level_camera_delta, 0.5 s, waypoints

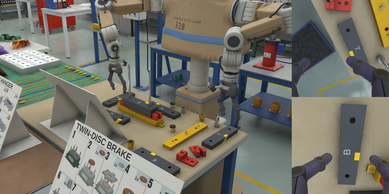R -166 643 1576, 1 100 1, 75 0 -66, 67, tips 0 -23 147, 0 61 147. L 313 563 1097, 0 100 0, -37 0 93, 65, tips 0 19 146, 0 -63 147. Base. Camera 1510, 0 40 91, 100 1 0

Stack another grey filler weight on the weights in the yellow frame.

R499516498500500501497t500505500i500502500 L500500500500500500499t500501500i500500500 B500500500
